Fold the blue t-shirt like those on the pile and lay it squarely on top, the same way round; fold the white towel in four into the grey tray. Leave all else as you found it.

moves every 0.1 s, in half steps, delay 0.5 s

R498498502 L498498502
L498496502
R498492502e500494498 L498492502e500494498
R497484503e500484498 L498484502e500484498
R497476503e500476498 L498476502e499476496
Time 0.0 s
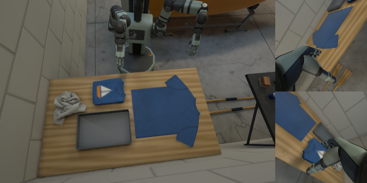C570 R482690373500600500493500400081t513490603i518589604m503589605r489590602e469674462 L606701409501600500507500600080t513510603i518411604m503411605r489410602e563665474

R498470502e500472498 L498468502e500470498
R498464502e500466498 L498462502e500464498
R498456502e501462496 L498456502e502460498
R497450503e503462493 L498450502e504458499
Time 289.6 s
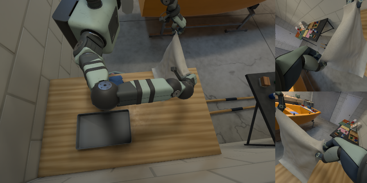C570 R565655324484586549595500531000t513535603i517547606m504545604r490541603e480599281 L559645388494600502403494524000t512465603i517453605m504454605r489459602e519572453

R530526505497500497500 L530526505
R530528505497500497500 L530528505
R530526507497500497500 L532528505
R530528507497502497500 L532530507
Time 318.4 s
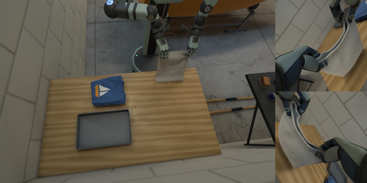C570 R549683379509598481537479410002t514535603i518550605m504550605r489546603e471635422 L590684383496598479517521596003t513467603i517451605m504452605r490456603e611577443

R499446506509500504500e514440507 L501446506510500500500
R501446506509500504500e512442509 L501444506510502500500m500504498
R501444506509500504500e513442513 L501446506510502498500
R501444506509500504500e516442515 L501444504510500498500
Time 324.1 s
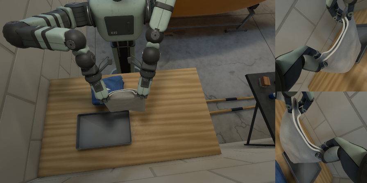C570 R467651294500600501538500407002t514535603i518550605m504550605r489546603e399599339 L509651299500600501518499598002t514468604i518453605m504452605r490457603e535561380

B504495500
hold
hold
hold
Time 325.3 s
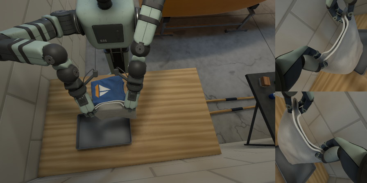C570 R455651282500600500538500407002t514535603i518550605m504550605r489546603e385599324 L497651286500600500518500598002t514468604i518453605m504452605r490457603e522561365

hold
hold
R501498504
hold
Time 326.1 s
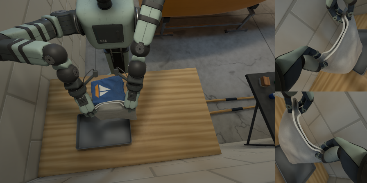C570 R456651282500600500538500407002t514535603i518550605m504550605r489546603e385599324 L497651286500600500518500598002t514468604i518453605m504452605r490457603e522561365

hold
hold
hold
hold
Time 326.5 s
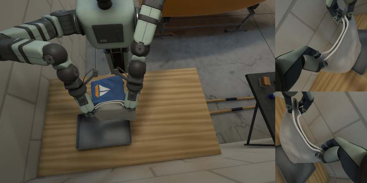C570 R456651282500600500538500407002t514535603i518550605m504550605r489546603e385599324 L497651286500600500518500598002t514468604i518453605m504452605r490457603e522561365

hold
hold
hold
R482502504e486496509 L483502506
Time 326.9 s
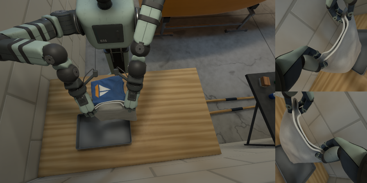C570 R456651282500600500538500407002t514535603i518550605m504550605r489546603e385599324 L497651286500600500518500598002t514468604i518453605m504452605r490457603e522561365

R466504504e470492519 L467504508
R456504504e463492525 L457504508
R454504506e465496525 L454504506
R456504506e464502523 L456504506
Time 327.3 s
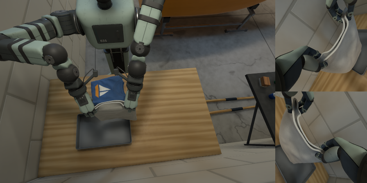C570 R456651282500600500538500407002t514535603i518550605m504550605r489546603e385599324 L497651286500600500518500598002t514468604i518453605m504452605r490457603e522561365

R460506503 L459504507
R462506503 L461506507
R462506505 L461508509e483510489
R463512507500500502500 L464512512502500500500e494512483
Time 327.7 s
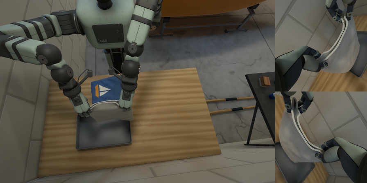C570 R449652282500600500538500407002t514535603i518550605m504550605r489546603e380597328 L490652287500600500518500598002t514468604i518453605m504452605r490457603e518561365

R467520510502500502500 L467518516e501514475
R471524509505500503500 L469522517504500499500e500514471
R473526508 L473526518504500499500e491514477
R481530508504500501500 L483530514504500499500
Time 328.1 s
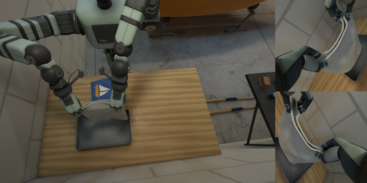C570 R440653282500600500538500407002t514535603i518550605m504550605r489546603e372599332 L481653288500600500517500598002t514468604i518453605m504452605r490457603e511562364

R492532508504500501500 L492534512504500499500
R499534506 L498534511
R502536508502500502500 L503536512502500500500e502518471
R502536508502502502500 L502536510504500499500e510522465
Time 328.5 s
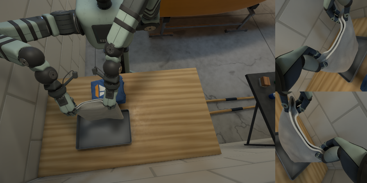C570 R432658284499600503538503407002t514535603i518550605m504550605r489546603e366602336 L473658291501600503517497598002t514468604i518453605m504452604r490457603e511564360

R501532506502500502500 L502534510e505520470
R501520504 L502520508
hold
L501498504
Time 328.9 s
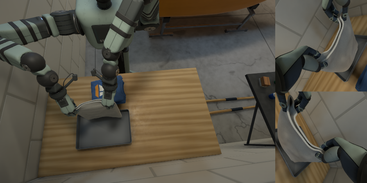C570 R430666285499600505538505408002t514535603i518550605m504550605r489546603e364606336 L471665293501600505517495598002t514468604i518453605m504452604r490457603e508567356

hold
hold
hold
hold
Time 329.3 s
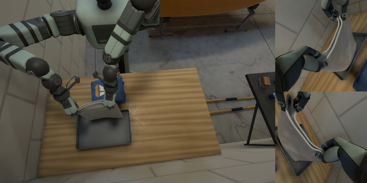C570 R430671285498600507538507408002t514535603i518550605m504550605r489546603e364608335 L471671294502600507517493598002t514468604i518453605m504452604r490457603e509570351

R502498502 L504498501
R503498503
hold
hold
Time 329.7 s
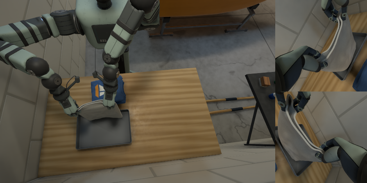C570 R430671286498600506538507408002t514535603i518550605m504550605r489546603e364608335 L471671294502600506517493598002t514468604i518453605m504452604r490457603e509571351

hold
hold
hold
hold
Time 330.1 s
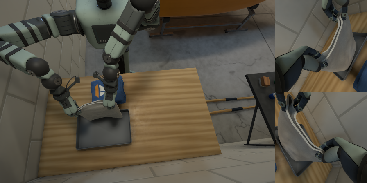C570 R430671286498600507538507408002t514535603i518550605m504550605r489546603e364608335 L471671294502600507517493598002t514468604i518453605m504452604r490457603e509571351

hold
hold
hold
R502508508500502502500 L502510508502500502500
R503518512 L501520514
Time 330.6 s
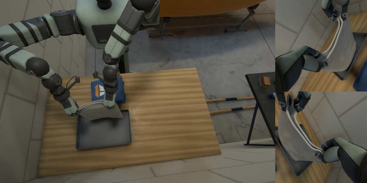C570 R430671286498600507538507408002t514535603i518550605m504550605r489546603e364608335 L471671294502600507517493598002t514468604i518453605m504452604r490457603e509571351

R503524514502500502500 L502526516502500500500
R500524510502500502500 L501524512502500500500
R502516498503500503500 L502516500504500499500
R503506485 L504506483
R505502478502500502500 L506502474504500499500
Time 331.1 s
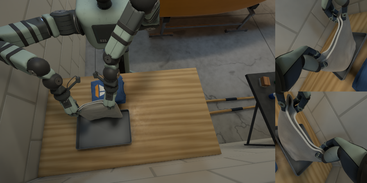C570 R430673286497600507537507407002t514535603i518550605m504550605r489546603e364608335 L471673295501600508517492598002t514468604i518453605m504452604r490457603e509571351

R505502476502500502500 L508502473
R505500478502500502500 L506502474502500500500
R505500478502500502500 L504502474502500500500
R505502476502500502500 L502502475502500500500
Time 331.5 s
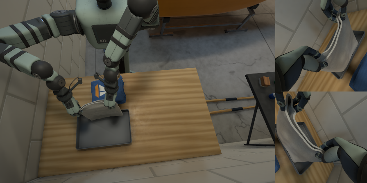C570 R430677287496600509537510408002t514535603i518550605m504550605r489546603e365610334 L471677295502600509518490598002t514468604i518453605m504452604r490457603e508573348

R505504476 L504504472502500500500
R505504476502500502500 L506504472502500500500
R504504474e517510484 L506504472502500500500
R504504474 L506504472502500502500
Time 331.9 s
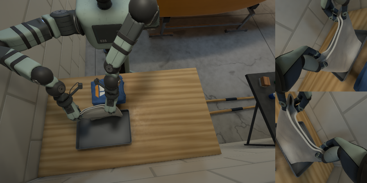C570 R431677281495599511537512408002t514535603i518550605m504550605r489546603e368610331 L472678289502599512517488598002t514468604i518453605m504452604r490457603e508576345

R505504476502500502500 L506504472502500500500
R505504476 L506504472502500500500
R505504478 L504504474502500500500
R503502487 L505502485
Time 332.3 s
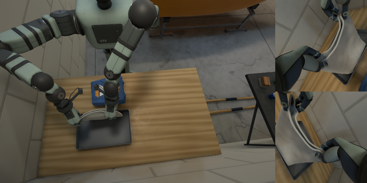C570 R431679275494599513537514408002t514535603i518550605m504550605r489546603e371610328 L472679282503599514517486598002t514468604i518453605m504452604r490457603e508579342

R502498498
hold
L501496504
hold
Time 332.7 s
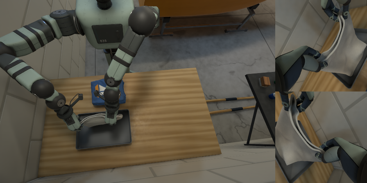C570 R432680270494599514537516408002t514535603i518550605m504550605r489546603e375611326 L473680276503599516517484597002t514468604i518453605m504452604r490457603e508583339

hold
L502500502
hold
hold
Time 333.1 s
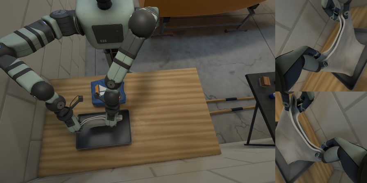C570 R432680268494599514537515408002t514535603i518550605m504550605r489546603e375611325 L473680274503599516517484597002t514468604i518453605m504452604r490457603e508584338

hold
hold
R504504489 L503504487
R504512474502500500500 L506512472
